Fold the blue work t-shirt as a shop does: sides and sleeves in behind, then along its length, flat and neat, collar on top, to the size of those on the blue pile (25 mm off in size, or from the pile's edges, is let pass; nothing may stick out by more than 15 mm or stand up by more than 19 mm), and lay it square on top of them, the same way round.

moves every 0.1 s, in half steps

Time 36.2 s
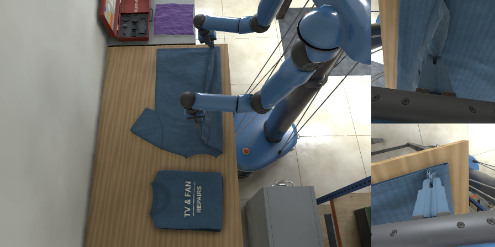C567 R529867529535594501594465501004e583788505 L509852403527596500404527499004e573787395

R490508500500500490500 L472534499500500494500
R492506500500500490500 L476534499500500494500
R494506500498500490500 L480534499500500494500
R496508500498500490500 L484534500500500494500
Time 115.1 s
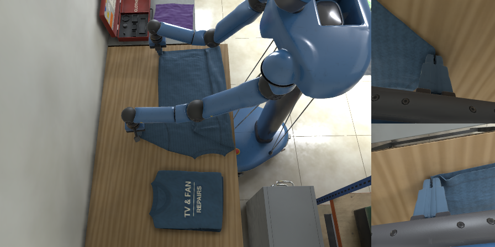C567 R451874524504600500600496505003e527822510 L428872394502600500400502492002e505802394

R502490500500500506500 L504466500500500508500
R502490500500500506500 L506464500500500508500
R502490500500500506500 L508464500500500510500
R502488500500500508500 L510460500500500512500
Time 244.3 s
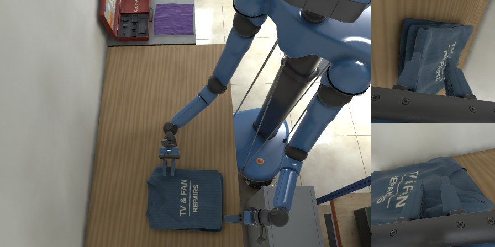C567 R470849331498509400400500502028e530823439 L538844281423564502436423502041e614823352

R500508500
R498510501
R499510503
R501510502
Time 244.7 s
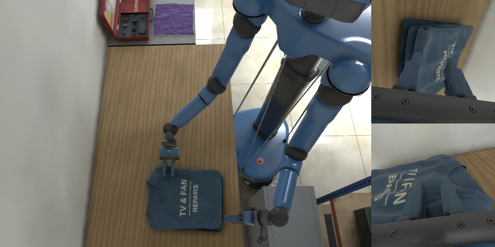C567 R470851331498509400400500502028e529822439 L538844281423564502436423502041e614823352

R501512502
R500510500
R500510500
R502510499
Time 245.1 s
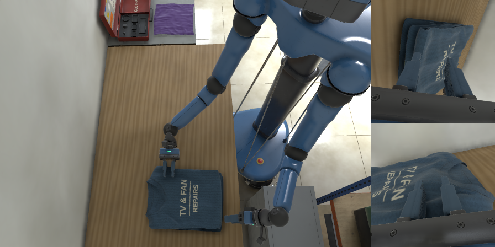C567 R470854331498509400400500502028e529822438 L538844281423564502436423502041e614823352

R500512500
R500510500
R500510500
R500510500
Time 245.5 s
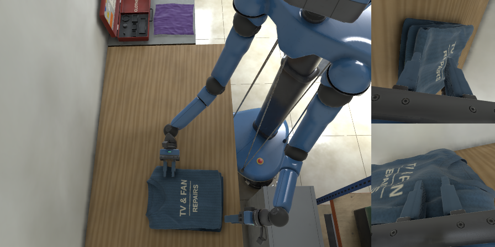C567 R470856331498509400400500502028e528821438 L538844281423564502436423502041e614823352

R500508500
R501510502
R501510502
R500508500
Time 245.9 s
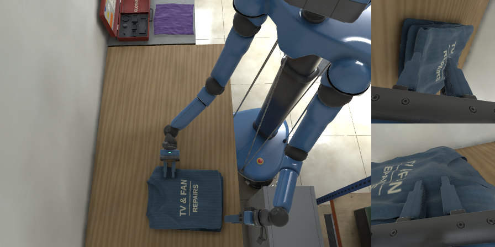C567 R470858331498509400400500502028e527821437 L538844281423564502436423502041e614823352

R500508500
R500506500
R500506500
R500508500
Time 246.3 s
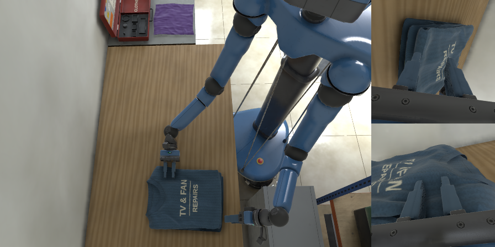C567 R470860331498509400400500502028e526821436 L538844281423564502436423502041e614823352

R500508500
hold
hold
R500502500
